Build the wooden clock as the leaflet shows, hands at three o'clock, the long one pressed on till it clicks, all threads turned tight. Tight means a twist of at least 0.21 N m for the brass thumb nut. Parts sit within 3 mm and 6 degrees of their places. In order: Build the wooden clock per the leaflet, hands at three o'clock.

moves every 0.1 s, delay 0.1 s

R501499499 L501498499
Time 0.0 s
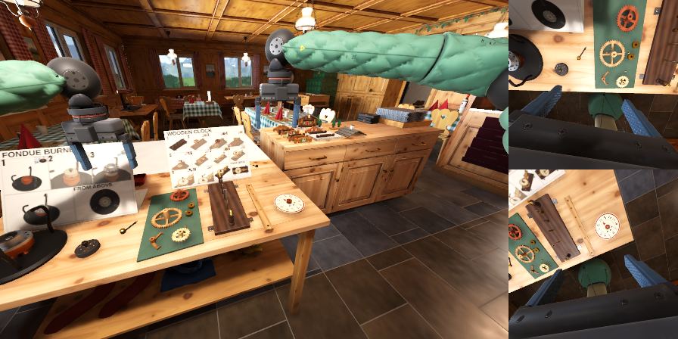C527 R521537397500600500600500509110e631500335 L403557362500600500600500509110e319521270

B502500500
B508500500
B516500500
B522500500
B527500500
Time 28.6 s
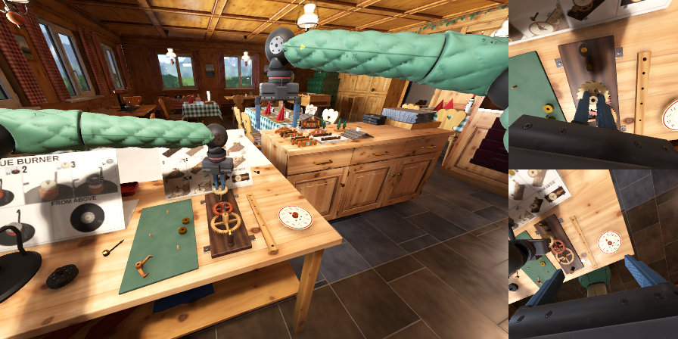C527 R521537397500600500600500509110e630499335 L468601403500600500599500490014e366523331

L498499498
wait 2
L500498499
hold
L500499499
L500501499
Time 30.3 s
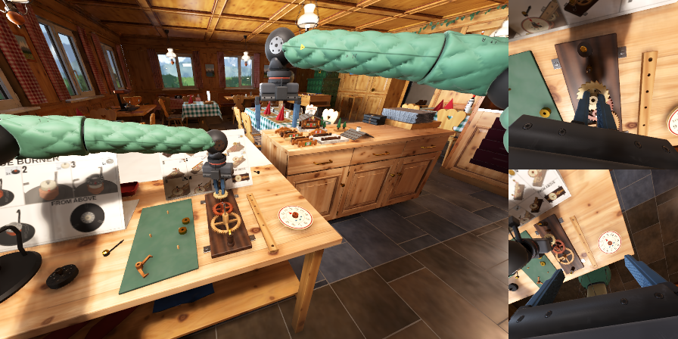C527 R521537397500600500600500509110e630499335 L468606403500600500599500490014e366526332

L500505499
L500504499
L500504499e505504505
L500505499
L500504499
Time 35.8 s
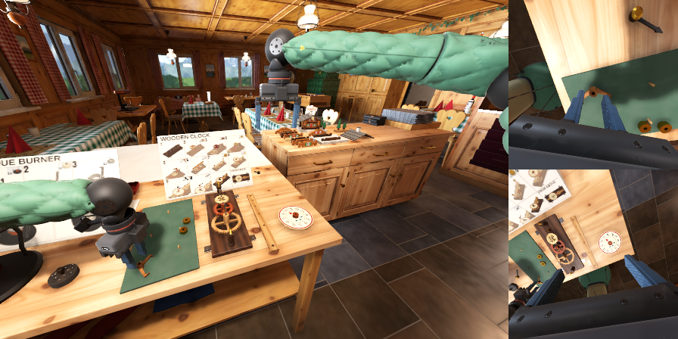C527 R521537398500600500600500509110e630500336 L420617334500600500512500599032e315535269

L501509500
L500506499
L500504499
hold
hold
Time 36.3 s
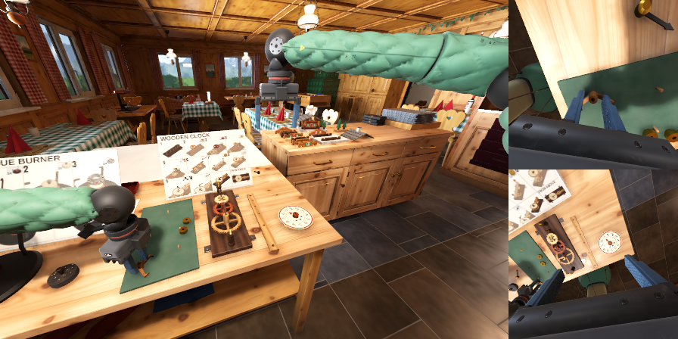C527 R521537397500600500600500509110e630500336 L420621334500600500512500599032e315536270

hold
L501498499500500500468
hold
hold
hold
hold
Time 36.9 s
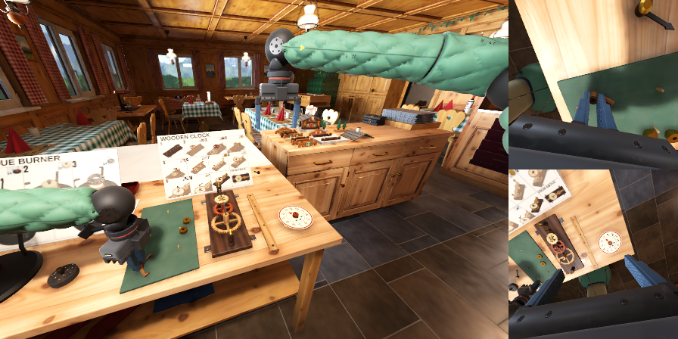C527 R521537398500600500600500509110e630500336 L420621334500600500512500599014e315536270

hold
L502495500
L502487501
L504478505500503500500
L509469513500508500500
L514467523500514500500e514478524
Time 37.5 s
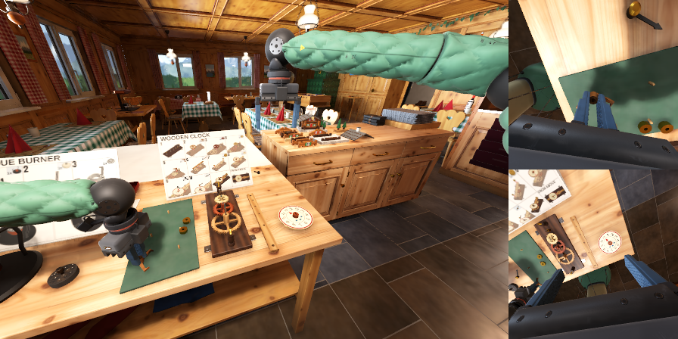C527 R521537397500600500600500509110e630500336 L421615336500600500515500599014e316535270

L519469532500519500500e520475534
L523473538500522500500e523478540
L524478541501523500500e526482542
L525483542501523500500e526487542
L525486543501523500500e529490543
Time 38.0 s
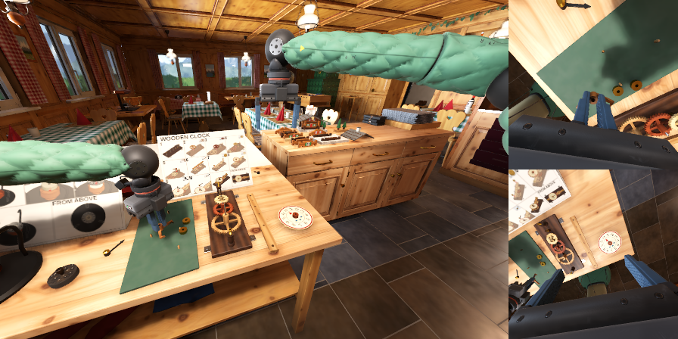C527 R521537397500600500600500509110e630500335 L431602354500600500550500587014e326523286

L526489544500523500500e531492544
L526491544500523500500e530495542
L527493545501524500500e532499543
L526496545501523499500e532503541
L526498545501523499500e533505540
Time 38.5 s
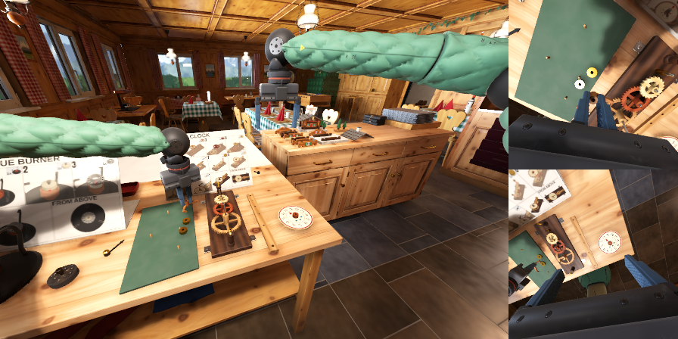C527 R521537397500600500600500509110e630500335 L445598378500600500581500558014e341519306

L526501545501523500500e535508540
L526503545501524500500e536510539
L526507545501524500500e537514539
L523509542501523500500e535515535
L521511537501523500500
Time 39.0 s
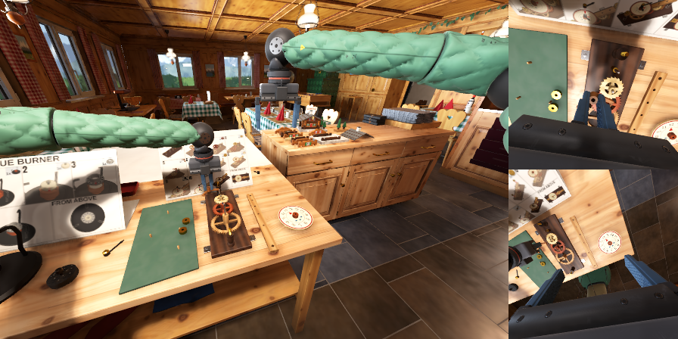C527 R521537397500600500600500509110e630500335 L459600402500600499598500519014e358521324

L516510528501520500500
L510508518501515500500
L505504510501510500500
hold
L500500499
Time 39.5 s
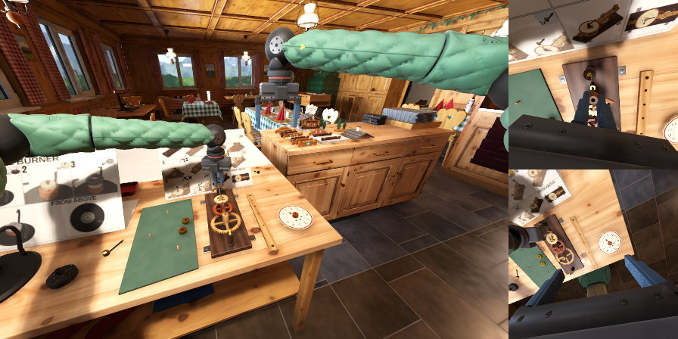C527 R521537397500600500600500509110e630499334 L465604413500600500600500490014e368526334

hold
hold
hold
hold
L498498499
hold
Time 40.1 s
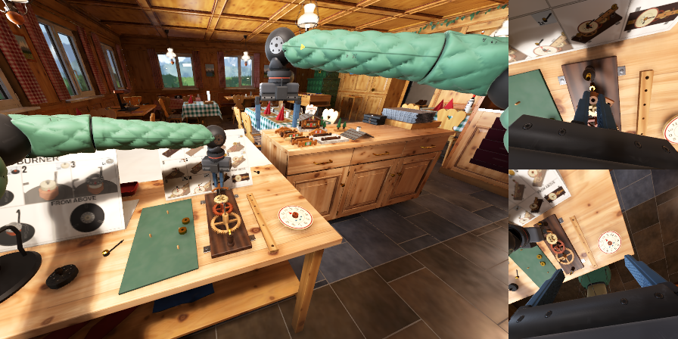C527 R521537397500600500600500509110e630499334 L465605413500600500600500490014e368527334

hold
hold
L500500499
L500501499500502500500
L499502499
L499503499
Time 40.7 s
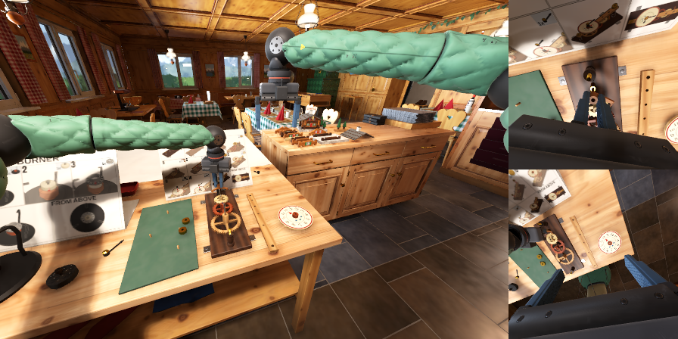C527 R521537397500600500600500509110e630499335 L465605413500600500599500489014e368527334

L499504499
L500504499
L500503499
L500503499
L500504499e504505504
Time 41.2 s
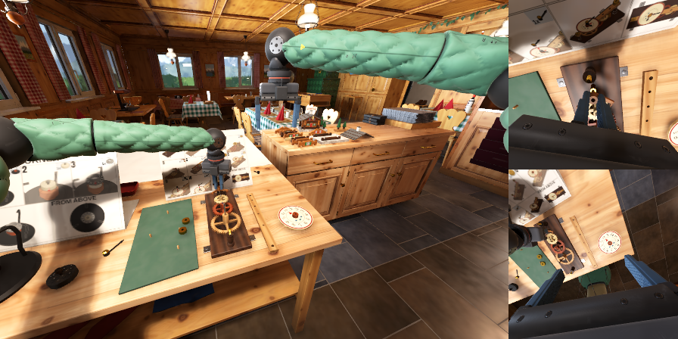C527 R521537397500600500600500509110e630499335 L465608413500600500599500489014e368529335

L500504499e504505504
L499504499e505505505
L499504499
L500504499
L500504499
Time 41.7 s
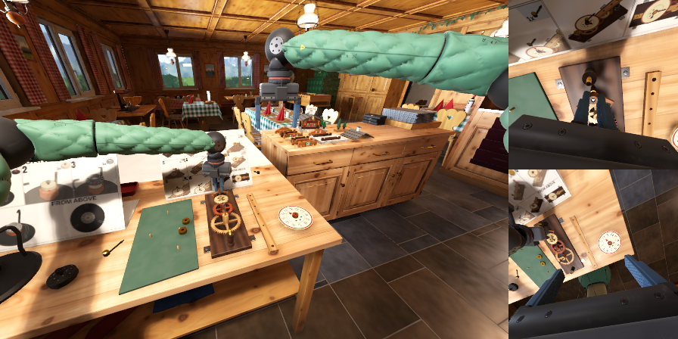C527 R521537397500600500600500509110e630499335 L465611413500600500599500489014e368529335

L500504499
L499504499
L499503499
hold
hold
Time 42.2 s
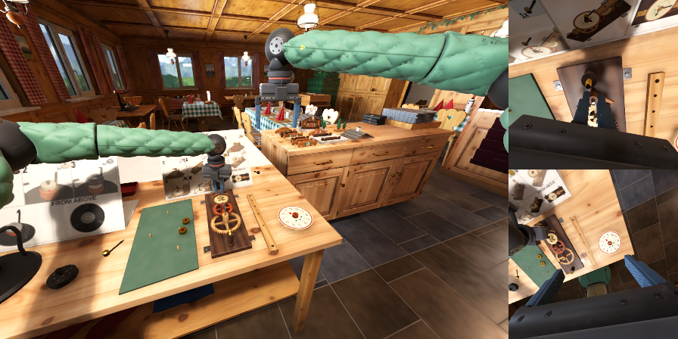C527 R521537397500600500600500509110e630499335 L465613413500600500599500489014e368530335

R499499499500500500460 L500500499500500500518
R499499499500500500460
R499498499500500500460
R500498499500500500460
R500498498500500500474
hold
